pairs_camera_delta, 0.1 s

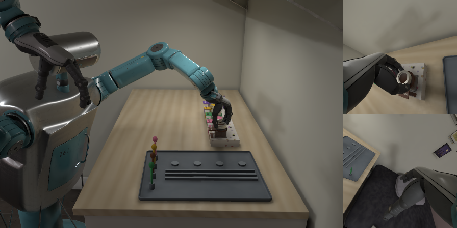R -232 -36 674, 0 93 36, 94 12 -32, 96, tips 15 -12 123, 21 106 124, 4 106 125. L 195 36 1254, 0 93 36, -73 25 -63, 39, tips 15 -20 124, 24 -74 125, 6 -74 125. Base. Camera 566, 0 -93 -36

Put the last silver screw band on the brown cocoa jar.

R: position x=+0 y=+0 z=+0 | L: position x=+0 y=+1 z=+0 rotation rx=-0.4 ry=+24.8 rz=+9.4 grip=-15 thumb thumb_x=+2 thumb_y=-19 thumb_z=-4 index index_x=-1 index_y=+10 index_z=-2 middle middle_x=+0 middle_y=+10 middle_z=-3 | base forward=+0 left=+0 turn_left=+0.0
